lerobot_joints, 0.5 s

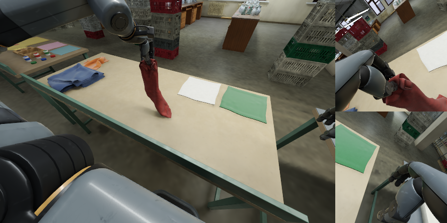R joints 108 108 -102 110 -98 62 -133, 529 -365 1000, 0 0 -100, 94 -33 0, 70, tips 17 4 123, 27 90 125, 6 90 124, -16 90 121. L joints 130 108 -108 116 -97 66 -136, 525 299 1107, 18 3 -98, -97 -16 -18, 0, tips 18 -39 123, 24 -56 125, 6 -55 125, -13 -48 121. Torso joints 561. Base. Head 24 48. Camera 122 32 1314, 61 27 -74, 41 -91 0
{"right_j1.pos": 107.6, "right_j2.pos": 107.8, "right_j3.pos": -102.1, "right_j4.pos": 110.5, "right_j5.pos": -98.1, "right_j6.pos": 62.0, "right_j7.pos": -133.2, "right_grip.pos": 73, "right_thumb_x.pos": 16.9, "right_thumb_y.pos": 3.6, "right_thumb_z.pos": 123.2, "right_index_x.pos": 27.5, "right_index_y.pos": 89.7, "right_index_z.pos": 124.6, "right_middle_x.pos": 5.6, "right_middle_y.pos": 90.1, "right_middle_z.pos": 124.2, "right_ring_x.pos": -16.5, "right_ring_y.pos": 90.3, "right_ring_z.pos": 121.2, "left_j1.pos": 130.0, "left_j2.pos": 108.2, "left_j3.pos": -108.0, "left_j4.pos": 115.9, "left_j5.pos": -96.7, "left_j6.pos": 65.5, "left_j7.pos": -135.7, "left_grip.pos": 0, "left_thumb_x.pos": 17.6, "left_thumb_y.pos": -39.4, "left_thumb_z.pos": 122.8, "left_index_x.pos": 24.3, "left_index_y.pos": -55.9, "left_index_z.pos": 124.8, "left_middle_x.pos": 5.6, "left_middle_y.pos": -55.0, "left_middle_z.pos": 125.2, "left_ring_x.pos": -12.6, "left_ring_y.pos": -47.9, "left_ring_z.pos": 121.4, "t1.pos": 560.8, "forward.pos": 0.0, "left.pos": 0.0, "turn_left.pos": 0.0, "pan.pos": 24.1, "tilt.pos": 48.0}

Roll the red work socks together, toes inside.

{"right_j1.pos": 107.6, "right_j2.pos": 107.8, "right_j3.pos": -102.1, "right_j4.pos": 110.5, "right_j5.pos": -98.1, "right_j6.pos": 62.0, "right_j7.pos": -133.2, "right_grip.pos": 73, "right_thumb_x.pos": 17.0, "right_thumb_y.pos": 3.5, "right_thumb_z.pos": 123.2, "right_index_x.pos": 27.2, "right_index_y.pos": 90.3, "right_index_z.pos": 124.5, "right_middle_x.pos": 5.6, "right_middle_y.pos": 90.3, "right_middle_z.pos": 124.2, "right_ring_x.pos": -16.2, "right_ring_y.pos": 90.5, "right_ring_z.pos": 121.2, "left_j1.pos": 124.1, "left_j2.pos": 113.2, "left_j3.pos": -110.4, "left_j4.pos": 116.7, "left_j5.pos": -101.8, "left_j6.pos": 59.7, "left_j7.pos": -136.1, "left_grip.pos": 0, "left_thumb_x.pos": 22.0, "left_thumb_y.pos": -72.3, "left_thumb_z.pos": 105.7, "left_index_x.pos": 22.3, "left_index_y.pos": -35.3, "left_index_z.pos": 115.5, "left_middle_x.pos": 5.6, "left_middle_y.pos": -42.8, "left_middle_z.pos": 119.1, "left_ring_x.pos": -12.7, "left_ring_y.pos": -47.8, "left_ring_z.pos": 121.4, "t1.pos": 560.8, "forward.pos": 0.0, "left.pos": 0.0, "turn_left.pos": 0.0, "pan.pos": 24.2, "tilt.pos": 48.0}
